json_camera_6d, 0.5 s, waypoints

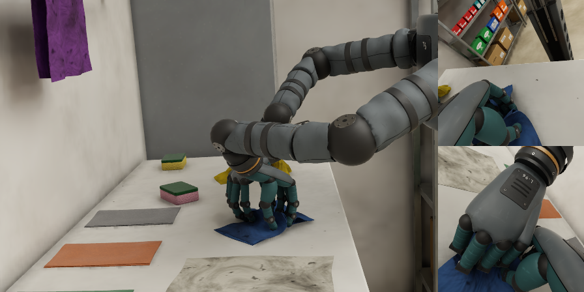R 77 145 1235, 11 99 13, -78 16 -60, 17, tips 16 32 123, 21 62 125, 4 66 125, -13 59 122, -28 61 109. L 122 152 1173, 9 98 20, -78 19 -60, 24, tips 15 -29 124, 21 -65 125, 4 -70 125, -13 -63 121, -28 -65 109. Camera 401, -8 -98 -19
{"right": {"position": [0.077, 0.145, 1.235], "rotation": [0.610, 0.036, -0.791, -0.785, 0.162, -0.598], "gripper": 0.017, "thumb": [0.016, 0.032, 0.123], "index": [0.021, 0.062, 0.125], "middle": [0.004, 0.066, 0.125], "ring": [-0.013, 0.059, 0.122], "little": [-0.028, 0.061, 0.109]}, "left": {"position": [0.122, 0.152, 1.173], "rotation": [0.621, 0.104, -0.777, -0.779, 0.193, -0.596], "gripper": 0.024, "thumb": [0.015, -0.029, 0.124], "index": [0.021, -0.065, 0.125], "middle": [0.004, -0.070, 0.125], "ring": [-0.013, -0.063, 0.121], "little": [-0.028, -0.065, 0.109]}}

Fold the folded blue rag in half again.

{"right": {"position": [0.080, 0.148, 1.238], "rotation": [0.608, 0.033, -0.793, -0.785, 0.174, -0.595], "gripper": 0.021, "thumb": [0.015, 0.028, 0.124], "index": [0.021, 0.063, 0.125], "middle": [0.004, 0.066, 0.125], "ring": [-0.013, 0.059, 0.122], "little": [-0.028, 0.061, 0.109]}, "left": {"position": [0.123, 0.154, 1.174], "rotation": [0.620, 0.101, -0.778, -0.779, 0.191, -0.597], "gripper": 0.025, "thumb": [0.015, -0.028, 0.124], "index": [0.021, -0.066, 0.126], "middle": [0.004, -0.070, 0.126], "ring": [-0.013, -0.064, 0.121], "little": [-0.027, -0.065, 0.109]}}
